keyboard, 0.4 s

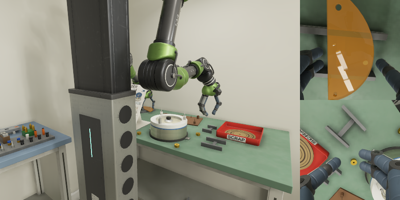R 299 246 873, 0 100 0, -97 0 -24, 30, tips 0 -24 145, 12 23 146, -12 23 146. L -22 380 1504, 0 100 0, 87 0 50, 88, tips 0 53 146, 12 -52 147, -12 -52 147. Base. Camera 409, 0 20 98, 100 1 0

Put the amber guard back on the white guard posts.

L> x5 thumb 0 -4 0 index 0 3 0 middle 0 3 0
